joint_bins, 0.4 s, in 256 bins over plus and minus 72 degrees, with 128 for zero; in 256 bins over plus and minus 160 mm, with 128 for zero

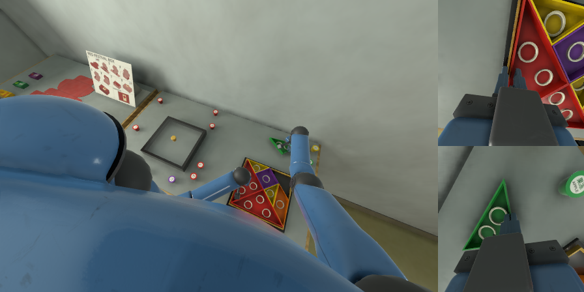R joints -5 38 41 -11 -69 47, 678 -205 29, 20 -16 -97, -63 -78 0, 2. L joints -41 -9 108 -9 -87 40, 362 19 39, 26 -1 -97, 0 -100 1, 16. Torso joints 722. Base. Camera 91 27 850, 45 20 -87, 41 -91 0

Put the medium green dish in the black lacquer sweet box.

129 119 149 131 118 112 1 134 129 136 130 120 120 137 128 128 128 128
